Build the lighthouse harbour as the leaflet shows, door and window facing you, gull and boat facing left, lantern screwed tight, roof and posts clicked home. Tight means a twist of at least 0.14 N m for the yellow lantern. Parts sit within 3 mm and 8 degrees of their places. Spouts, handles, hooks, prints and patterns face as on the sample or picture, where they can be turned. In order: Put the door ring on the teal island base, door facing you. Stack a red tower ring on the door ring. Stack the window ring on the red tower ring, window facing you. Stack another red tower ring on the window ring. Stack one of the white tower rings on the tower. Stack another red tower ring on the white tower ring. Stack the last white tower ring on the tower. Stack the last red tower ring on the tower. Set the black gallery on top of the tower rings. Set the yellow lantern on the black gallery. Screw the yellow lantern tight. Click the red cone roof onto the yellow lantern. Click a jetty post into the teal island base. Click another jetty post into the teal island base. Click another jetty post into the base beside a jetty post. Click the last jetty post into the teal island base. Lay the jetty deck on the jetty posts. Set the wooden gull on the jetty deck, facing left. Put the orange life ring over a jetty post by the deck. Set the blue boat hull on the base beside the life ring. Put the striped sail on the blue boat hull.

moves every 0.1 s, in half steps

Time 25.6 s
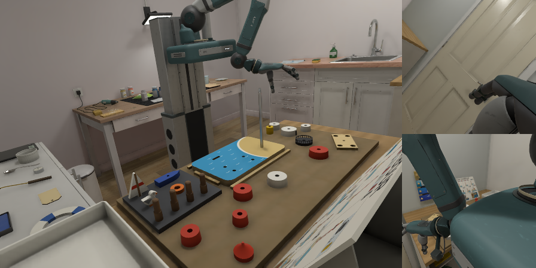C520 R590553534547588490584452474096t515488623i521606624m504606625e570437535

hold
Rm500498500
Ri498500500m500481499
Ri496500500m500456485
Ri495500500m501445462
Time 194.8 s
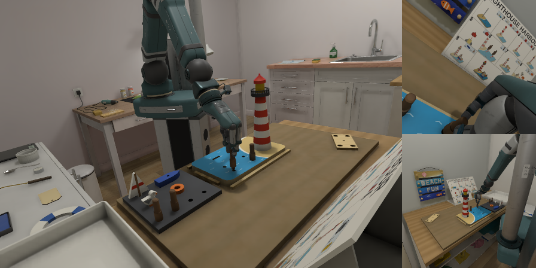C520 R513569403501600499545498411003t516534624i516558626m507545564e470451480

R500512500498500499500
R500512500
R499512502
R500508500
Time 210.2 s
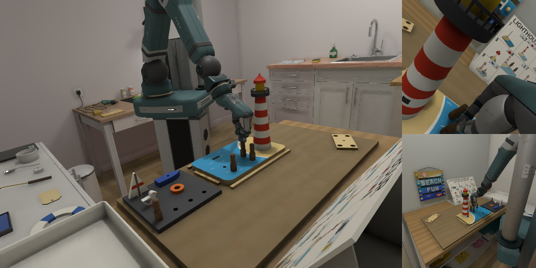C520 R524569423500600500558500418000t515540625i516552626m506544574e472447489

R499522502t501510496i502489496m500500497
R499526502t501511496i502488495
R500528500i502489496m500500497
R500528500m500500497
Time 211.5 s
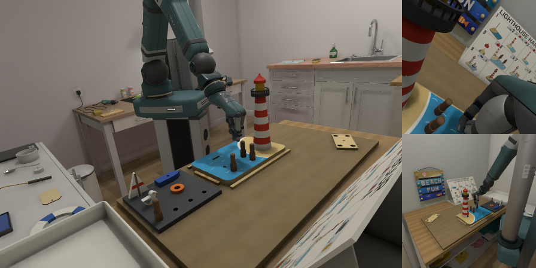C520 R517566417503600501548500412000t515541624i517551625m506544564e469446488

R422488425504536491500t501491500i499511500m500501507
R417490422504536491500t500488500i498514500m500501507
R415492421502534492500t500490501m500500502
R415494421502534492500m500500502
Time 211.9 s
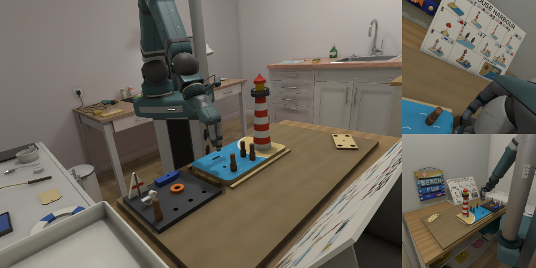C520 R501563400510599503523500403008t515530624i515563625m506545571e463448483

R415498421500534491500m500500502
R417502422500532491500i500501500
R416506424500532491500
R414508423500530491500m500499501
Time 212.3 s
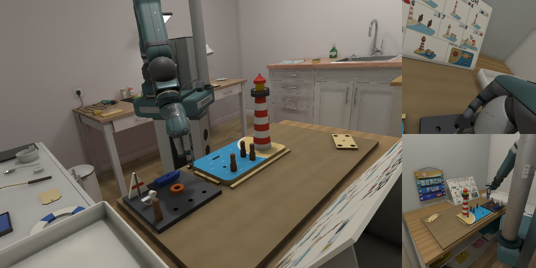C520 R486563386516599501501501400011t515528625i515565625m506545573e458452475

R414510423497530492500
R416514424497528492500m500499501
R425512433497524492500
R439510446496520494500
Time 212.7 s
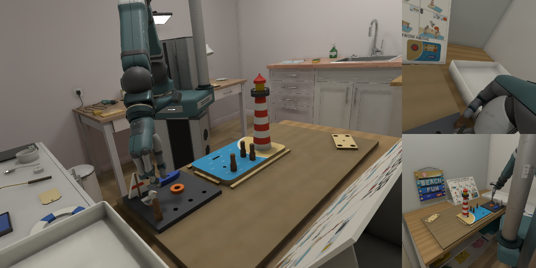C520 R468566368523597495478501402011t515528625i515565625m506544574e453458466

R459506466497512497500
R480504486498506499500
R495500497
hold
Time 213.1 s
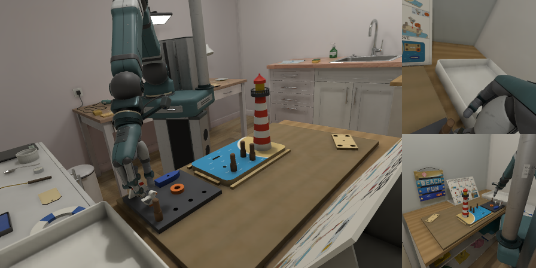C520 R462567363525597493472500404011t515528625i515565625m506544574e451461463

R497500501500500500500
R505508498
R517522492500498500500
R522534490500496500500
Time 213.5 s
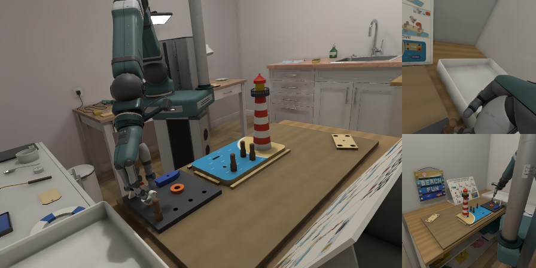C520 R464569363525597493473500404011t515528625i515565625m506544574e451462462

R514536493
R505526498
R502512501
hold
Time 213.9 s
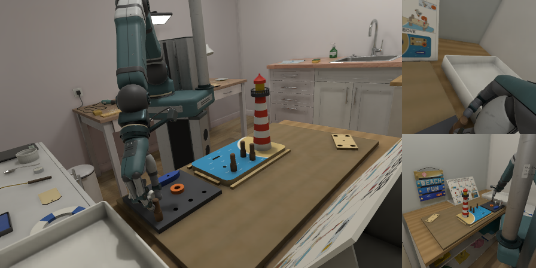C520 R466575362525597493474500403011t515528625i515565625m506544574e452466459

R500500500
Rt500506500i500496500
hold
Rt500506500i500495500
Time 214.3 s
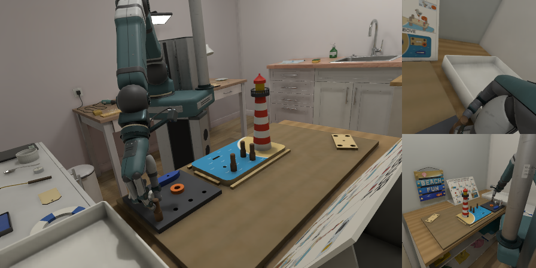C520 R466575362525597493474500403004t515533625i515562625m506544574e452466459

Rt500505500i501495500
Rt500505500i501495500
Rt500504498i500496498
Rt501508497i501492497m500500497
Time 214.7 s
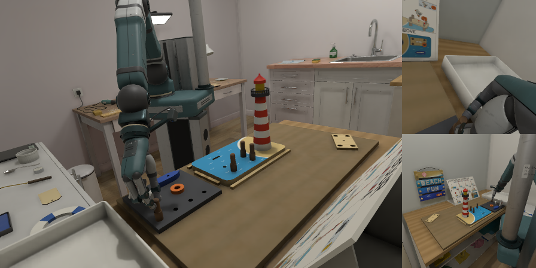C520 R466575362525597493474500403002t515535625i516560626m506544574e452466459

Rt501512495i502489496
R499492502m500500497
R503478503t501512496i502489496m500500497
R514470517500496500500m500500497
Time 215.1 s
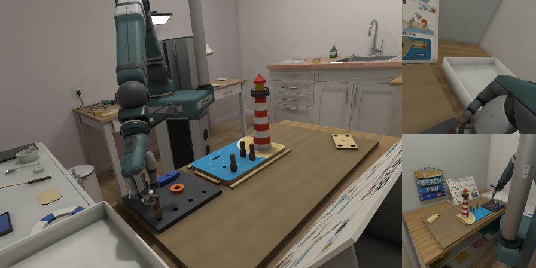C520 R466572362525597493474500403000t515536624i516559625m506544570e452464460

R533476539500494500500m500500497
R550478558500490500500
R563480573500486500500t501509497i501491497m500500497
R568482582500484500500t501508498i501492498m500500497
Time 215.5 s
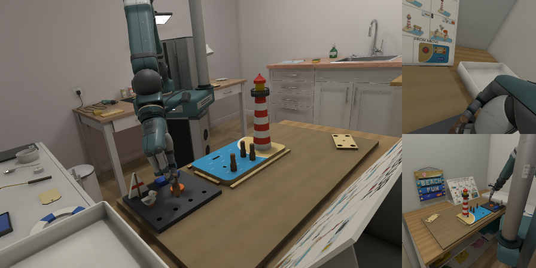C520 R476568373525597495481500402001t515536624i516559625m506544567e455457468

R572486584500484500500t501510497i501491497m500500497
R575494585503482499500t502511497i502489497m500500497
R575500585503482499500t502512496i502488496m500501498
R575506585500480500500
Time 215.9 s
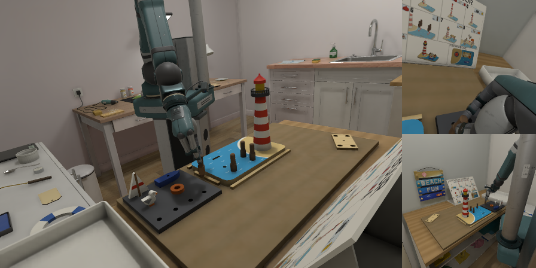C520 R492566394526597498495500400001t515536624i516559625m507545563e460450478

R575512585500480500500m500501499
R569514576503482499500
R557512562503484499500
R538508542500490500500
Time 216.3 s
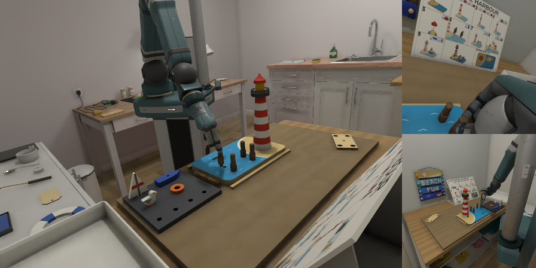C520 R505569409526597502508500400001t515536624i516559625m507545563e465448483

R519504520t501508497i501491497
Rt501505499i500495499
R502500501502500501500m500499501
Rm500499502
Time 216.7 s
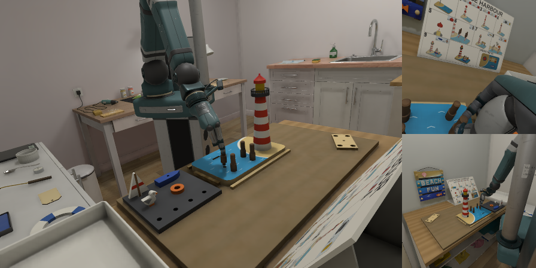C520 R506569410526597503509500400002t515536624i515560626m507545563e465448484

R500500500500500500500i501494498
R500502500498500499500
R500504500495500497500
R499506502495500496500
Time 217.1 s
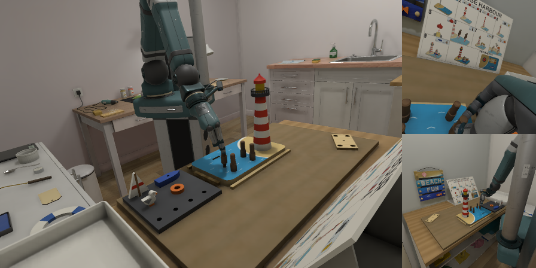C520 R507570410527596500509498400002t516535625i516560625m507544564e466448484

R499510502
R500512500
R501512498500500500500
R500508500
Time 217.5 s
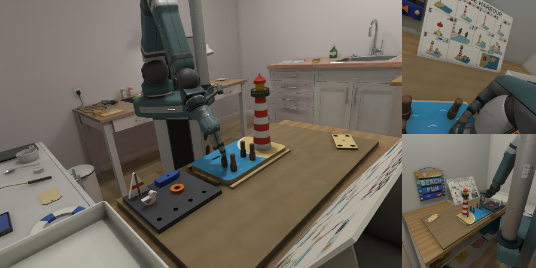C520 R507572410527596500509498400002t516535625i516560625m507544564e466449482

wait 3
Rt500503499i500497499
Rt500499500i500499500
R500500500t500498500i500502500
Rt500496500i500504500
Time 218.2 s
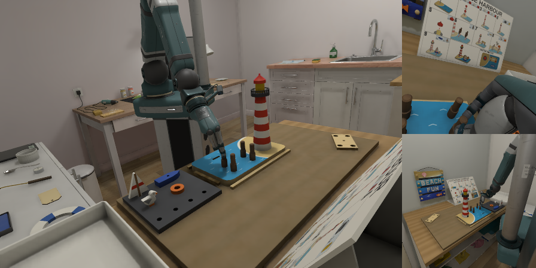C520 R507572410527596500509498400004t515534625i515561626m507544564e467449482

Rt500496500i499505500
Rt500496500i499502500m500500501
Rm500501504
Rm500500504
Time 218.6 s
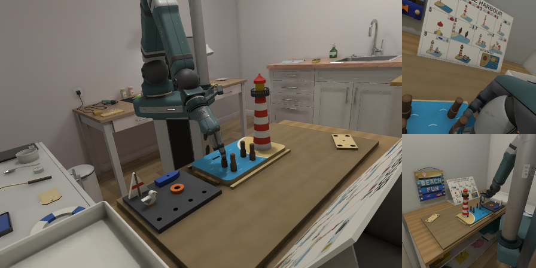C520 R507572410527596500509498400010t515530625i515565626m507544566e467449482

R500498500498496504500
R503494499499488511500m500500502
R505490498499480517500m500500502
R505486498497474521500
